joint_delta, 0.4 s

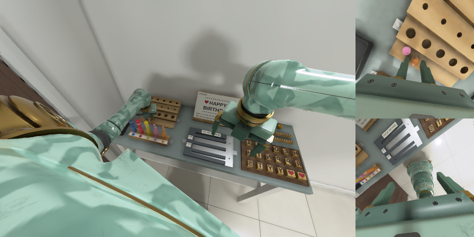R joints 100 9 -97 106 126 -99 126, 348 26 1130, 0 0 -100, 0 -100 0, 110. L joints 10 30 5 77 53 -96 -121, 407 491 836, 13 11 -98, 65 -76 0, 30. Torso joints 457. Base. Camera 93 45 1488, 50 36 -79, 59 -81 0

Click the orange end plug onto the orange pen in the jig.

L502499493482490524489500 B500500500
